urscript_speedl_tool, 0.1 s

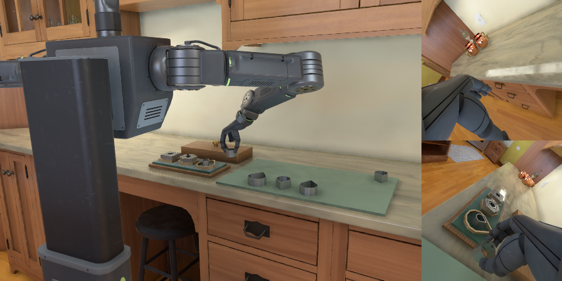R 64 312 1221, 1 100 0, -80 1 61, 25, tips 12 21 104, 21 60 105, 5 58 105, -8 35 47, -18 35 43. L -647 202 1336, 0 100 0, 33 0 -94, 81, tips 13 10 103, 18 -89 104, 3 -90 105, -11 -90 102, -24 -88 86. Base. Camera 403, -1 22 98, 100 3 0

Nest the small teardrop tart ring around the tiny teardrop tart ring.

speedl(in_tool([0.033, 0.173, -0.001, -0.04, 0.05, -1.07]), a=5) # right
rq_move(222) # right
set_thumb([0.000, 0.000, 0.000]) # right
set_index([0.000, 0.000, 0.000]) # right
set_middle([0.000, 0.000, 0.000]) # right
set_ring([0.000, 0.000, 0.000]) # right
set_little([0.000, 0.000, 0.000]) # right
speedl(in_tool([-0.003, -0.001, 0.001, 0.00, 0.00, 0.00]), a=5) # left
rq_move(0) # left
set_thumb([0.000, 0.000, 0.000]) # left
set_index([0.000, 0.000, 0.000]) # left
set_middle([0.000, 0.000, 0.000]) # left
set_ring([0.000, 0.000, 0.000]) # left
set_little([0.000, 0.000, 0.000]) # left
set_base([0.000, 0.000, 0.00])
